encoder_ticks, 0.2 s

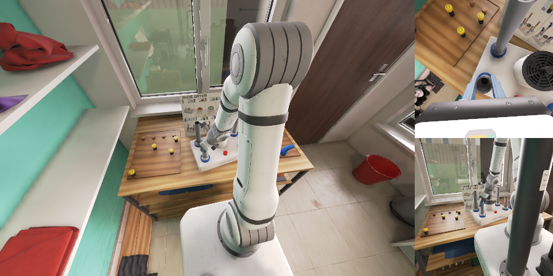R joints 0 16 141 81 15 -116, 460 57 175, 33 26 -91, 61 -79 0, 31. Torso joints 521. Base. Head -12 49. Camera 0 134 790, 65 -13 -75, -20 -98 0
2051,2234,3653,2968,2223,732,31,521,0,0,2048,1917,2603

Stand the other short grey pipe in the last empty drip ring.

2051,2244,3654,3010,2222,689,19,521,0,0,2048,1917,2603
